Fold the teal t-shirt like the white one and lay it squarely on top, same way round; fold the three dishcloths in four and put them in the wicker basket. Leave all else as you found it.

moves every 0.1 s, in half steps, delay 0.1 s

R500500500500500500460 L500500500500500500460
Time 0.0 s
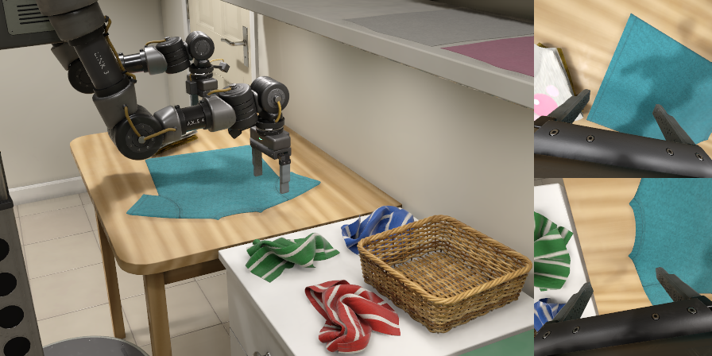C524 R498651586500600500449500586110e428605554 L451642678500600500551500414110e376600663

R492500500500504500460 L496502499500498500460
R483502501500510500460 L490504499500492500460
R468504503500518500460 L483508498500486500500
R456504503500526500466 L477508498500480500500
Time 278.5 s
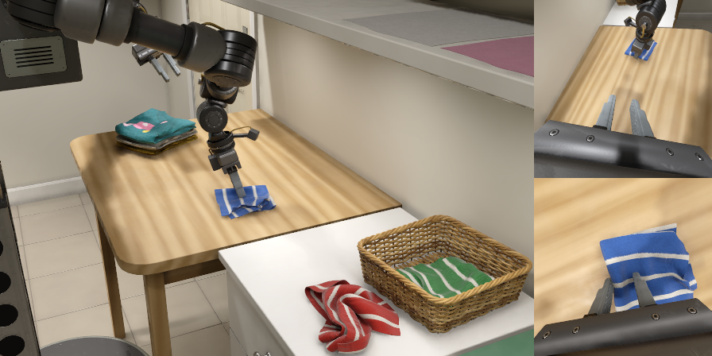C524 R479670614529596497520491402034e479571568 L431609680555572458420533450026e345550749

hold
hold
R501500499500500500497
hold
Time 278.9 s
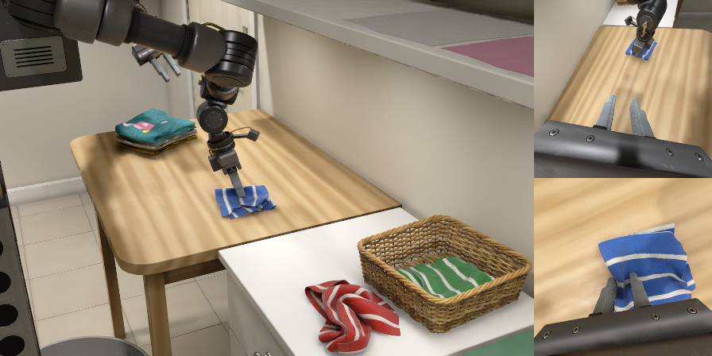C524 R479670613529596497520491402022e479571567 L431609680556572458420533450026e345550749

hold
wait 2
R501502496500500500493
R501502493
hold
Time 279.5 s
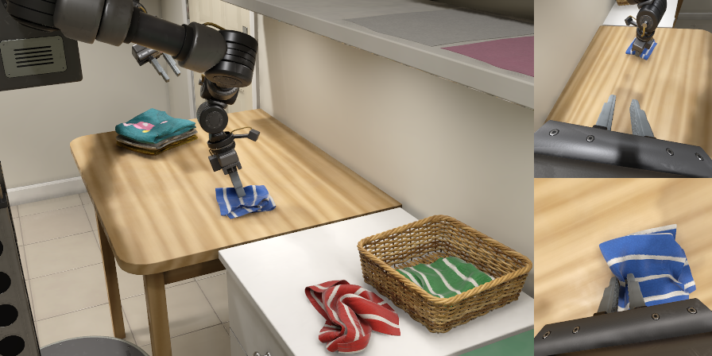C524 R479670613529596497520491402015e480571567 L431609680556572458420533450026e345550749

R500500494
hold
hold
hold
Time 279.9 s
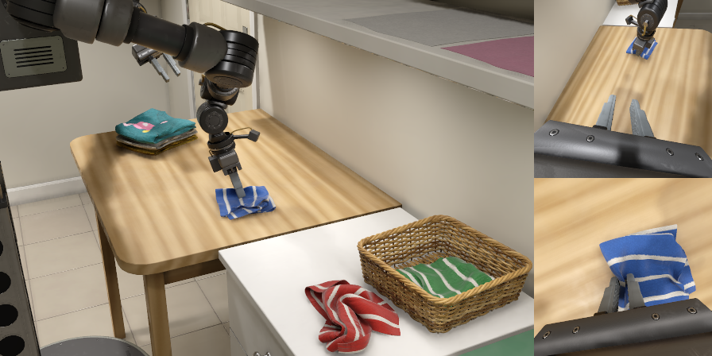C524 R479670612529596497520491402015e480571566 L431609680556572458420533450026e345550749

R503502494500500500492
R502502489500500500492
R502500489500500500492
R501502493500500500495
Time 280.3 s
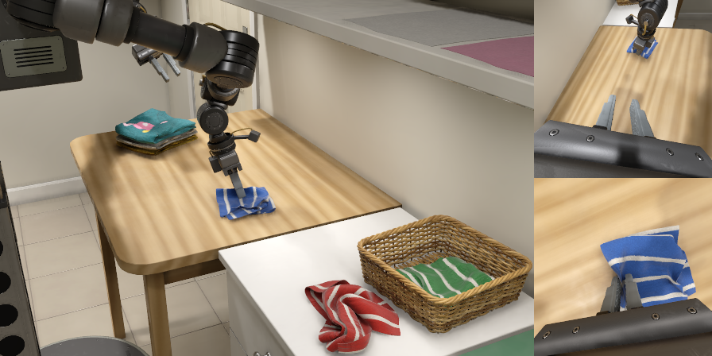C524 R479670611529596497520491402008e480571565 L431609680556572458420533450026e345550749

hold
hold
R500506497
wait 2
R500506497499500501490
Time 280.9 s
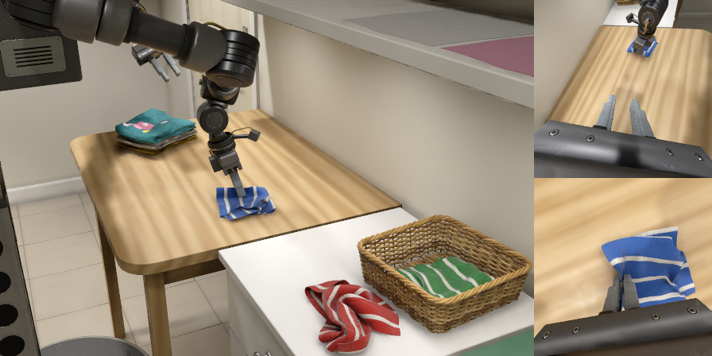C524 R479669610529596497520491402006e481571565 L431609680556572458420533450026e345550749

hold
R497510500
hold
hold
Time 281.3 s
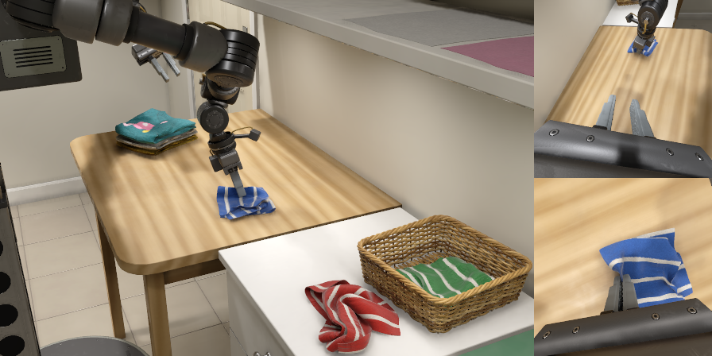C524 R480669610529596497520490403003e481570565 L431609680556572458420533450026e345550749

hold
R499502499503500500500
R497492494507500501500
R500478489513500504500
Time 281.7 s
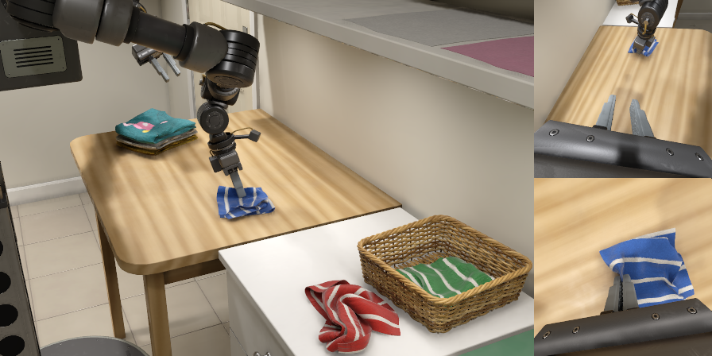C524 R479670610529596497520491403003e481571565 L431609680556572458420533450026e345550749

R502462483523500505500
R503448476530498506500
R505440472534498507500
R507436471537500507500
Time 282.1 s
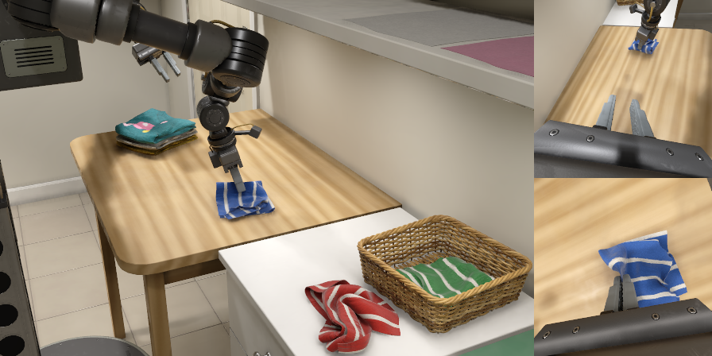C524 R480663607527596510521504402003e486567551 L431609680556572458420533450026e345550749

R513434471537504504500
R516436471537508504500
R517438470538510503500
R517438470538512503500e474484366
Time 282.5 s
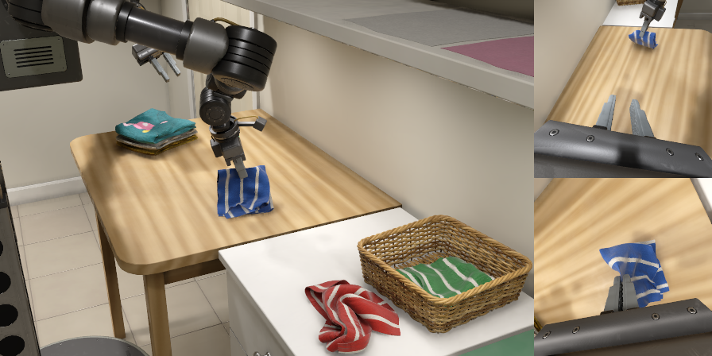C524 R482650601524591533518529406003e488561524 L431609680555572458420533450026e345550749

R520440467537512502500
R521442465537512502500
R523446461537512502500
R524450460537512502500
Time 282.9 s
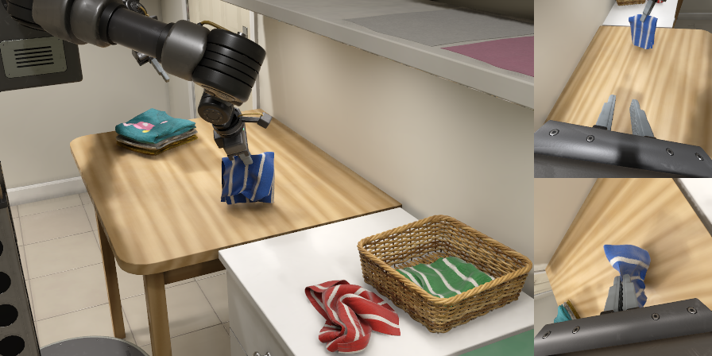C524 R486638594526581552510552415003e481559499 L431609680555572458420533450026e345550749

R531454455528516499500
R531460455520520496500
R522474471
R508490488504506498500
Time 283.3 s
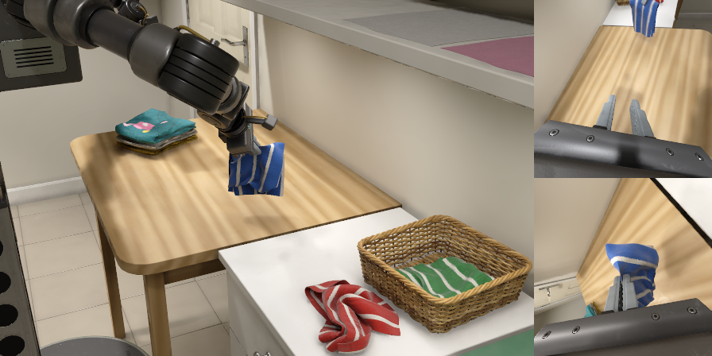C524 R491629586533569564501567426003e471557481 L431609680556572458420533450026e345550749

hold
hold
hold
hold
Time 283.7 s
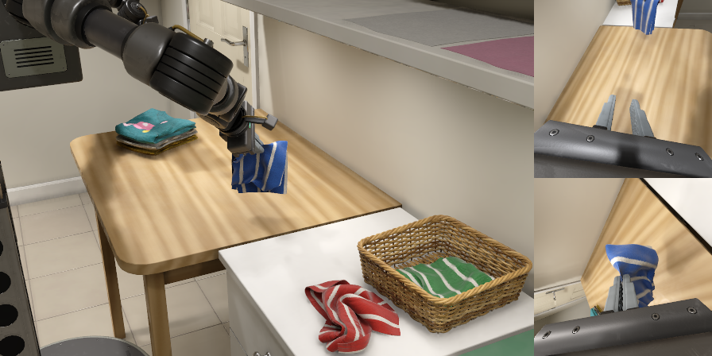C524 R493627584536568564500569427003e470556479 L431609680555572458420533450026e345550749

hold
hold
hold
R518484478504510498500
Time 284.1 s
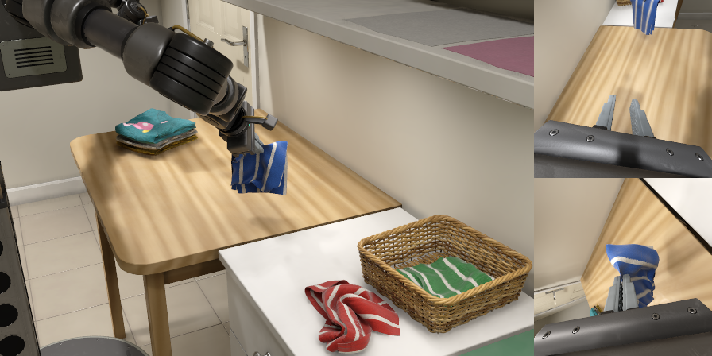C524 R493627584535568564500569427003e470556479 L431609680555572458420533450026e345550749

R538470453508518497500
R550462435511524497500
R553462432511524497500
R556466431511524497500
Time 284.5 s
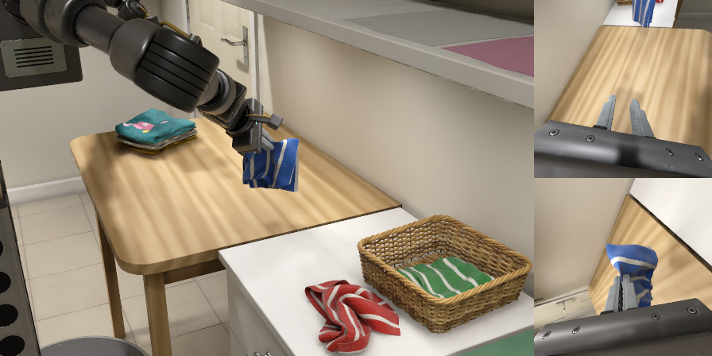C524 R500622575544564563493572431003e465553473 L431609680555572458420533450026e345550749

R560470433511526494500
R560474433511526494500
R561476431510524495500
R560480430508524497500
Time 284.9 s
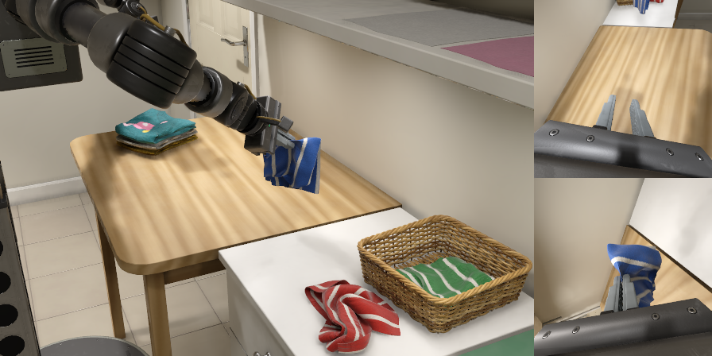C524 R512616561557558559484578439003e458549465 L431609680555572458420533450026e345550749

R557486433508524497500
R558490434504524498500
R560492436501522501500
R560492438499520501500e498482496
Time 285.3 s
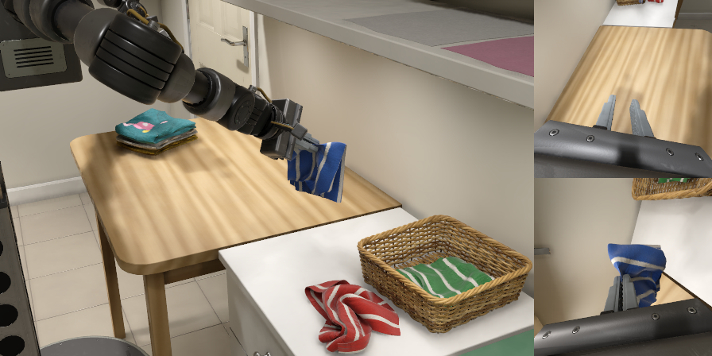C524 R523613548566555551476580446003e453546461 L431609680556572458420533450026e345550749

R561492437499522501500
R561492437500522500500
R560496436499522501500
R560496433499522501500
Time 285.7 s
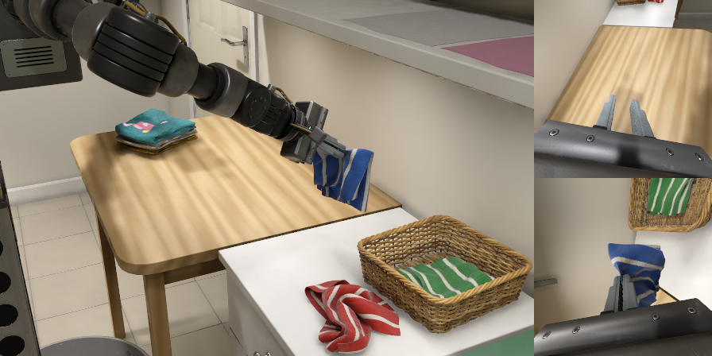C524 R536612535572555541467580449003e453543460 L431609680556572458420533450026e345550749

R558496434499522501500
R556498434499520501500
R553498434499518501500
R553498432497516503500
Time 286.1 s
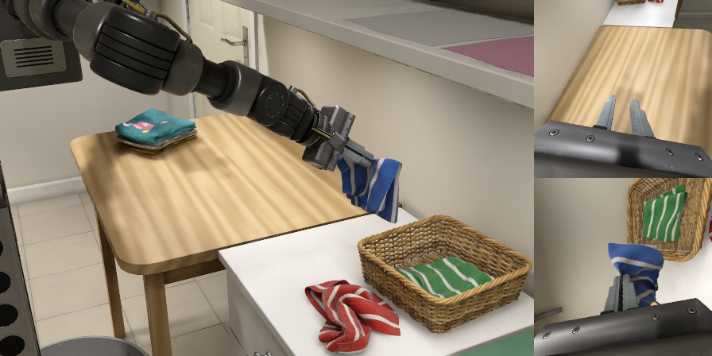C524 R547611522577557530460579454003e453543460 L431609680555572458420533450026e345550749

R551500430497514503500
R551500430497512503500
R550500432497512503500
R546500436497512503500
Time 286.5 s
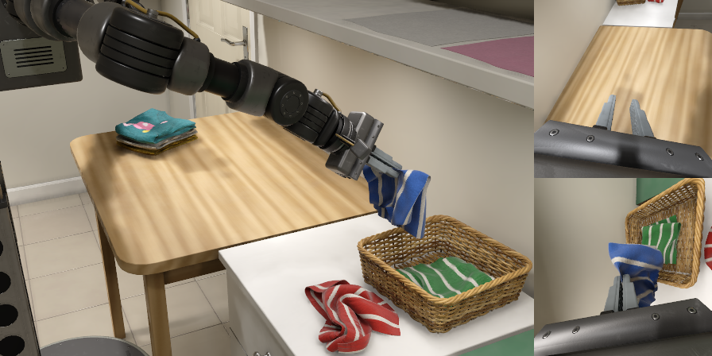C524 R558611508578559522454577456003e455543461 L431609680556572458420533450026e345550749

R542498440497510503500
R532498451497508503500
R524498462499506501500
R512500478
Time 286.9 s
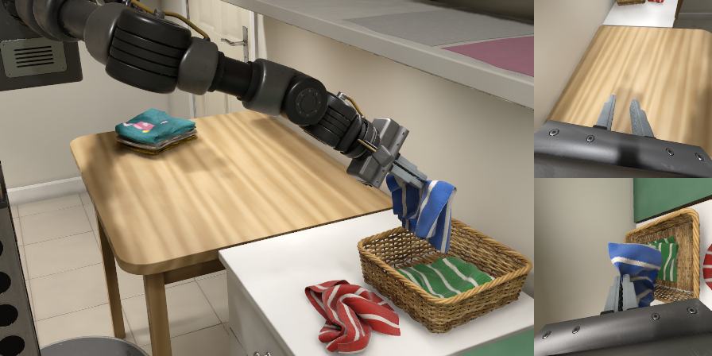C524 R565611497578561516450576458003e457544463 L431609680555572458420533450026e345550749

R505498491500502500500
R500498500
hold
hold
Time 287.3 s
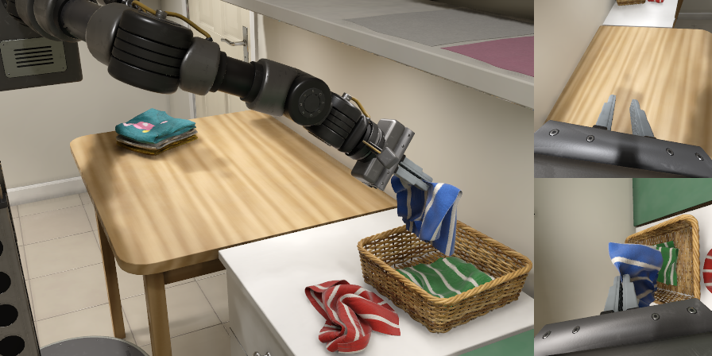C524 R567611495578561515449576459003e458544464 L431609680555572458420533450026e345550749

hold
L500504500
Re500500500 L500510500e501504501
Re498506496 L500516500e501512501
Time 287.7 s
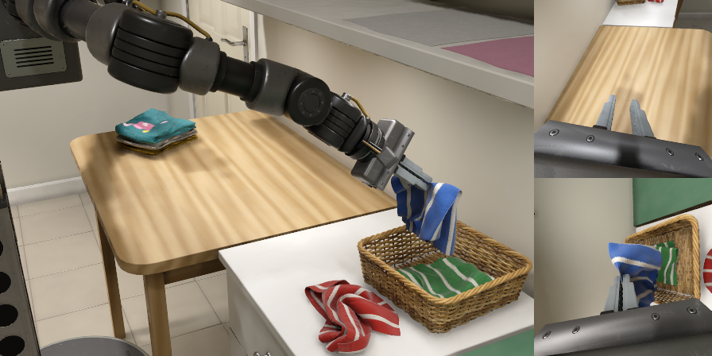C524 R566611495578561515449576459003e458544464 L431610680556572458420533450026e345550749

R500498500e496512496 L500522500e500520503
Re494518495 L499526499e499528501
Re494522495 L499532499e500532500
Re493526493 L499536501e497536500
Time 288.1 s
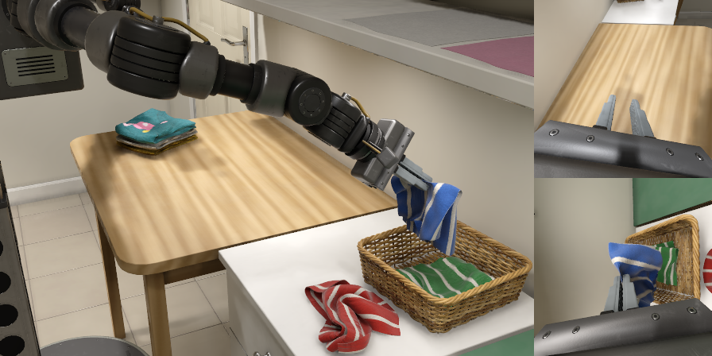C524 R566611495578561515449576459003e457546463 L431615680556572458420533450026e345554749

Re493526493 L499540501e497538500
Re494526495 L500542500e500540500
Re494528495 L500544500e500542500
Re496530496 L500546500e500544500
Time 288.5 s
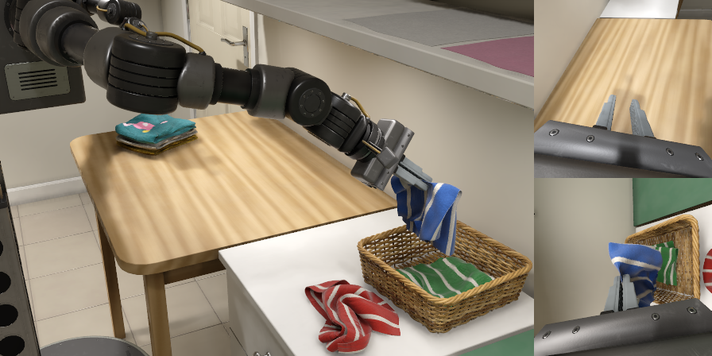C524 R566611495578561515449576459003e456551462 L431623680555572458420533450026e345561749

Re496532496 L500546500e500544500
R499498501e496532496 L500546500e500544500
Re497532497 L500542500e500542500
Re499532499 L500540500e500542500
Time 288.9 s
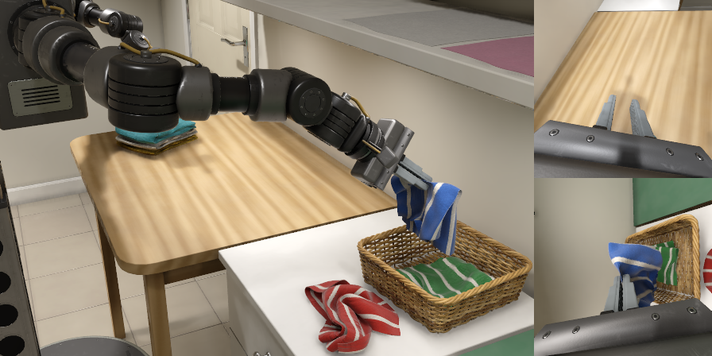C524 R566611495578561515449576459003e455558461 L431632680555572458420533450026e345570749

Re499532499 L500538500e499540501
R500500500e500532500 L500534500e499538501
R500500500e500532500 L500528500e499534501
R500502500e501526501 L500524500e499528501
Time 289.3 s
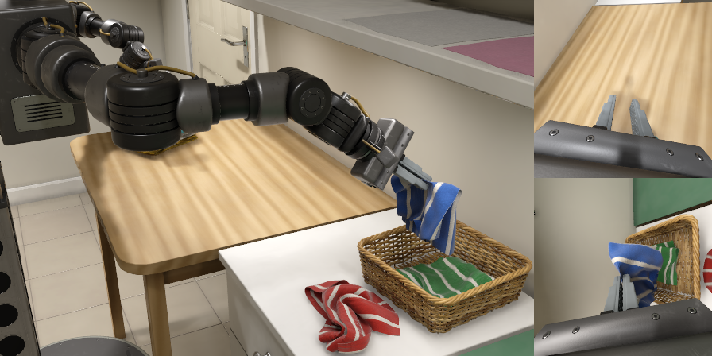C524 R566611495578561515449576459003e454564461 L431640680556572458420533450026e345578749

Re501518501 L500518500e499520501
Re501510501 L499512501e500512500
L499508501
hold
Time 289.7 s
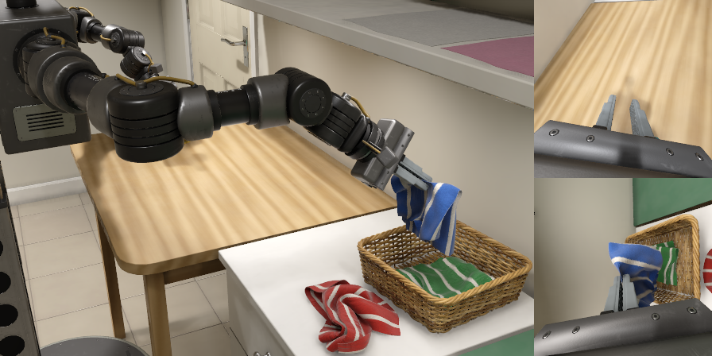C524 R566611495578561515449576459003e455568461 L431643680556572458420533450026e345583749

hold
hold
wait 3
R497510497499502504500
R494520495497502509500
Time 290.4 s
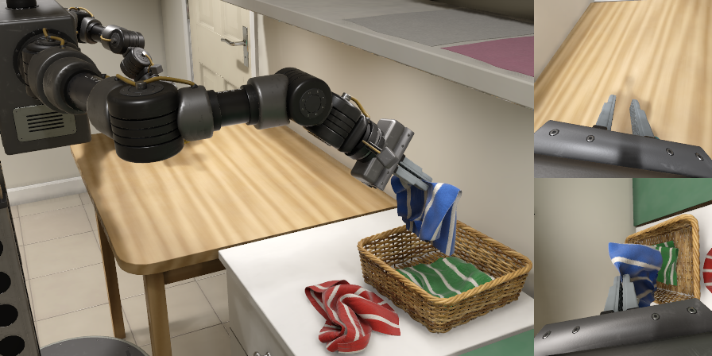C524 R566611495578561515449576459003e455568461 L431643680556572458420533450026e345583749

R491534492496502513500
R491542489496500516500
R493550490496500519500
R494552492495502520500
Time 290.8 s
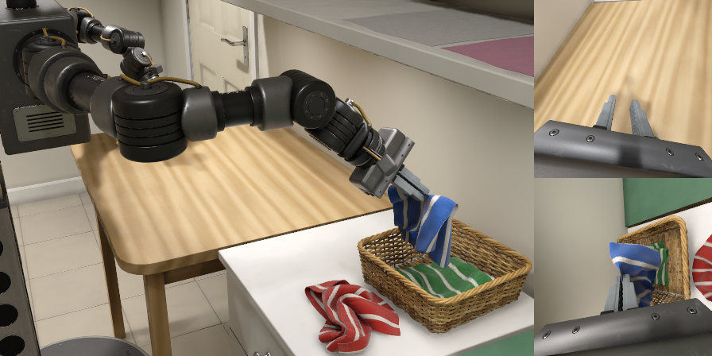C524 R565617494573567513443571458003e456569462 L431643680555572458420533450026e345583749

R496554496492502520500
R499556499492502520500 L500500500
R501556501492502520500
R504554504492502520500
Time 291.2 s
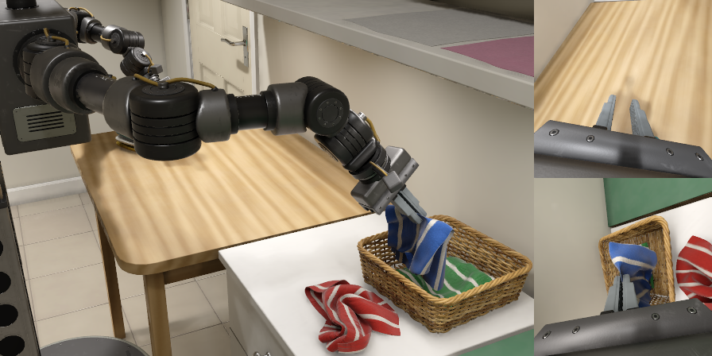C524 R564628493564577510434561455003e462570467 L431643680555572458420533450026e345583749

R510548507492502517500
R516544509492502514500
R523538513495502512500
R529534519495502509500
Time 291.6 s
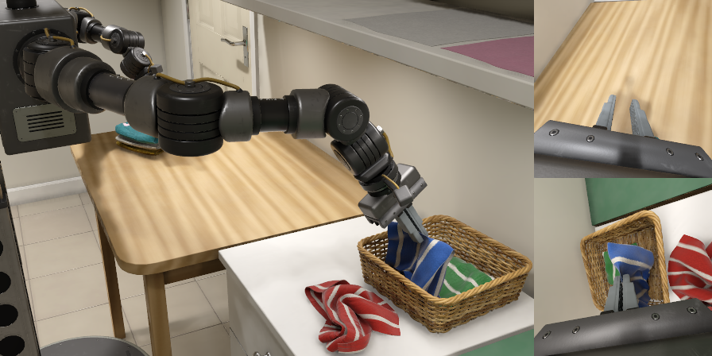C524 R566638494554584505427550453003e470572475 L431643680555572458420533450026e345583749

R532534521
R535534521497500503500
R536534520499500499500
R535532521498500496500
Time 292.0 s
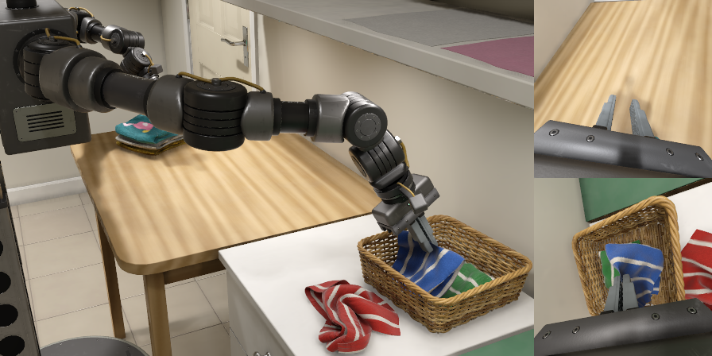C524 R572645498550587503424545453003e478575487 L431643680556572458420533450026e345583749

R533534520500500494500
R530532517501500493500
R519520512
R507508504
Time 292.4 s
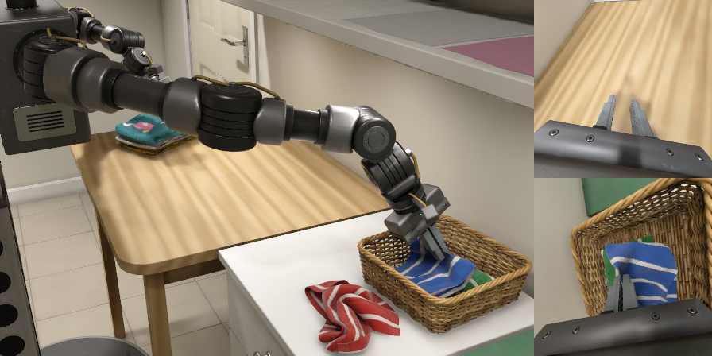C524 R579652502553585503426548453003e482579496 L431643680556572458420533450026e345583749

hold
hold
hold
hold
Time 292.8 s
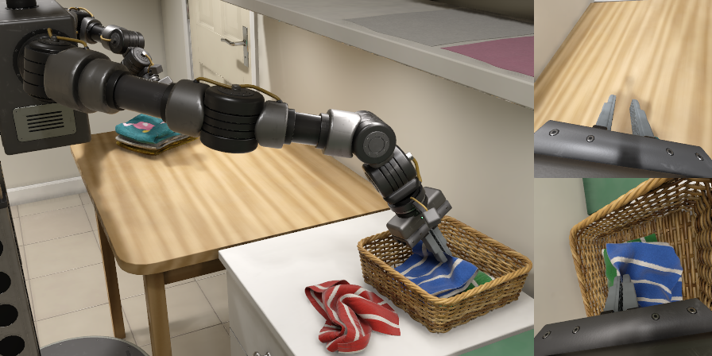C524 R580653502554584503426549453003e483580497 L431643680555572458420533450026e345583749

hold
R503504503
R507508504500500497500
R513514507
R517518508500500494500
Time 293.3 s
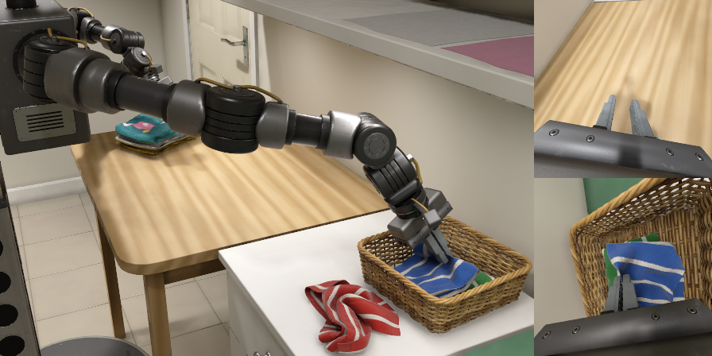C524 R581654503555584503427549453003e483581498 L431643680556572458420533450026e345583749

R517524511500500494500
R517524511501500493500
R517522511501500493500
R516522509500500494500
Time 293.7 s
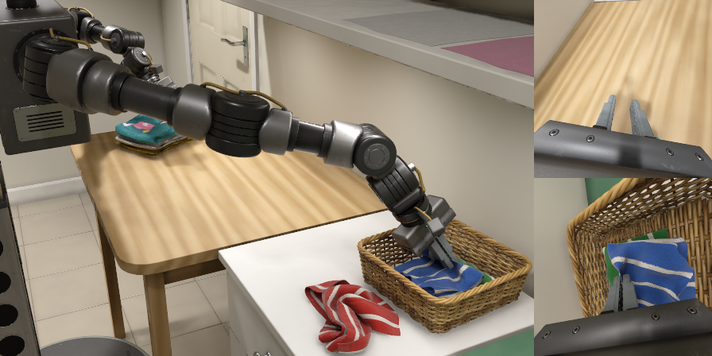C524 R585659505558582504429552453003e485584503 L431643680555572458420533450026e345583749

R513518507
R510512507500500497500
R504506504
hold
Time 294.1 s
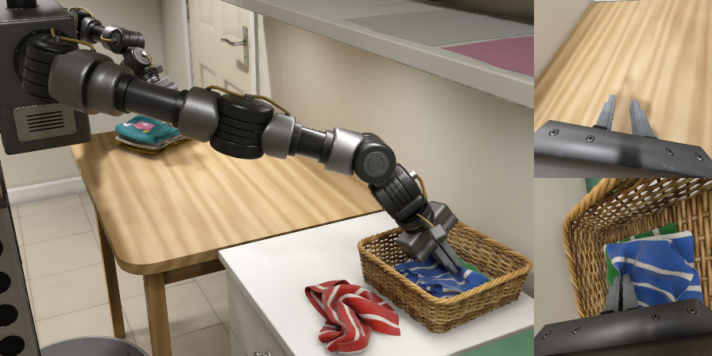C524 R587662506560580504430554453003e486588509 L431643680555572458420533450026e345583749

hold
R500498500501500499537
R500494500
R500492500
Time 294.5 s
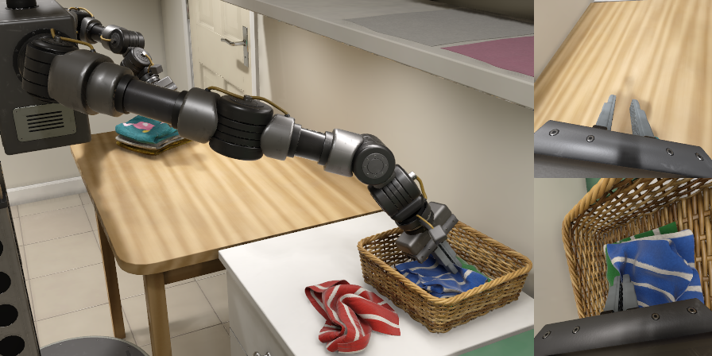C524 R587662506560580504431555453004e486588509 L431643680555572458420533450026e345583749

R501490499
R500492500
R500494500
R500496500
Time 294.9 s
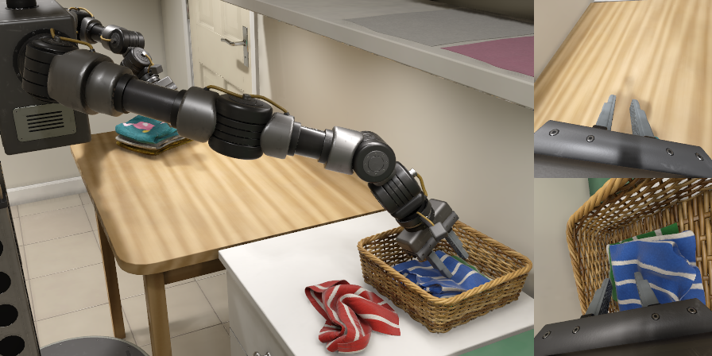C524 R587660506560580504431555453040e486587507 L431643680555572458420533450026e345583749

hold
hold
hold
R496488499
R491474497500500503500
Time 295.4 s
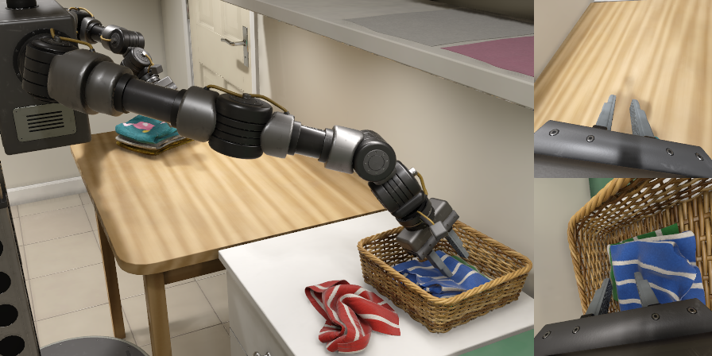C524 R587660506560580504431555453040e486587507 L431643680555572458420533450026e345583749

R486458492503500506500
R483450492
R476444491504498501500e481458436
R471442493504498498500e473460429
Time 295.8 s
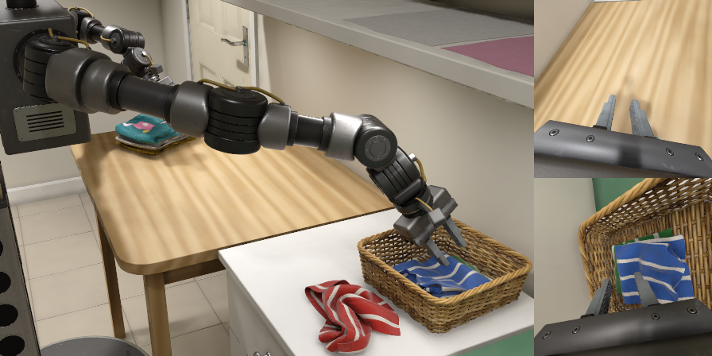C524 R585652505559581505430554454040e484582500 L431643680555572458420533450026e345583749

R466444490503498497500
R467448491504500496500
R471460493
R480470495503500497500
